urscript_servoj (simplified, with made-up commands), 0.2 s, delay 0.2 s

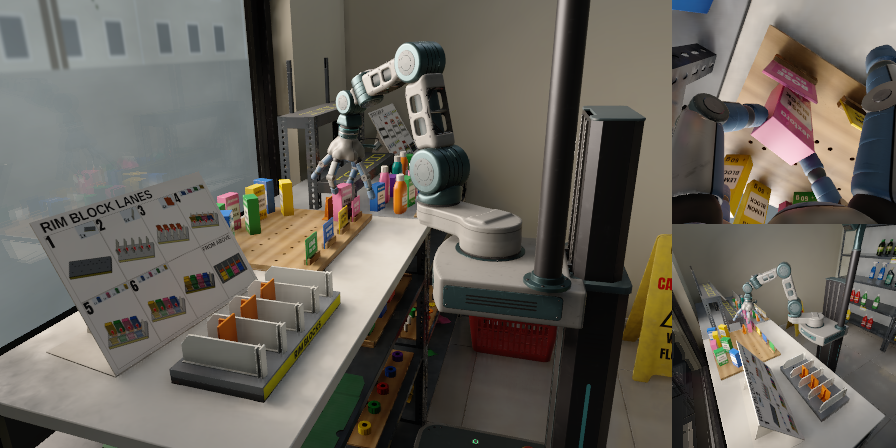R joints 35 -1 8 111 -5 51 -104, 521 -297 995, 16 -5 -99, 28 96 0, 51, tips 0 -35 156, 107 0 151, 0 36 157, -108 0 150. Torso joints 595. Base. Camera 5 1202 1395, 32 -89 -31, -94 -33 -4
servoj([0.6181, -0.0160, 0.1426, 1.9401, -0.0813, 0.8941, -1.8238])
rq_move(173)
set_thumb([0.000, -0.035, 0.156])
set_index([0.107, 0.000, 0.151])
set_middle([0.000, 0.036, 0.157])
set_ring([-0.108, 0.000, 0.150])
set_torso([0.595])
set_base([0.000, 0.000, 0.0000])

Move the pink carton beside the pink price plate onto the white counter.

servoj([0.6248, -0.0157, 0.0723, 1.9220, -0.1001, 0.9571, -1.8247])
rq_move(197)
set_thumb([0.000, -0.015, 0.149])
set_index([0.097, 0.000, 0.155])
set_middle([0.000, 0.003, 0.141])
set_ring([-0.098, 0.000, 0.155])
set_base([0.000, 0.000, -0.0001])
